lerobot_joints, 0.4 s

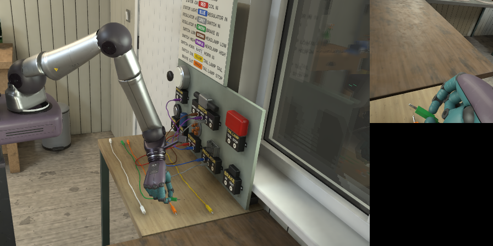R joints 48 63 19 100 82 -56 11, 408 -376 46, 31 -31 -90, -71 -70 0, 0, tips 18 34 107, 19 55 108, 6 44 65, -10 42 58, -22 41 53. Torso joints 754. Base. Camera -85 -1220 742, 49 78 -39, 86 -50 7
{"j1.pos": 47.7, "j2.pos": 63.4, "j3.pos": 19.1, "j4.pos": 100.2, "j5.pos": 82.2, "j6.pos": -55.6, "j7.pos": 10.5, "grip.pos": 0, "thumb_x.pos": 17.6, "thumb_y.pos": 34.3, "thumb_z.pos": 106.5, "index_x.pos": 18.7, "index_y.pos": 54.9, "index_z.pos": 108.2, "middle_x.pos": 6.3, "middle_y.pos": 44.0, "middle_z.pos": 65.4, "ring_x.pos": -9.9, "ring_y.pos": 42.3, "ring_z.pos": 58.1, "little_x.pos": -21.8, "little_y.pos": 41.1, "little_z.pos": 52.8, "t1.pos": 754.2, "forward.pos": 0.0, "left.pos": 0.0, "turn_left.pos": 0.0}

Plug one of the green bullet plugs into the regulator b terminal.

{"j1.pos": 42.7, "j2.pos": 59.1, "j3.pos": 22.2, "j4.pos": 100.7, "j5.pos": 76.9, "j6.pos": -51.4, "j7.pos": 2.0, "grip.pos": 0, "thumb_x.pos": 18.4, "thumb_y.pos": 40.3, "thumb_z.pos": 103.5, "index_x.pos": 19.6, "index_y.pos": 49.2, "index_z.pos": 105.2, "middle_x.pos": 6.3, "middle_y.pos": 45.2, "middle_z.pos": 63.0, "ring_x.pos": -9.9, "ring_y.pos": 42.9, "ring_z.pos": 56.9, "little_x.pos": -21.8, "little_y.pos": 41.8, "little_z.pos": 51.1, "t1.pos": 754.1, "forward.pos": 0.0, "left.pos": 0.0, "turn_left.pos": 0.0}
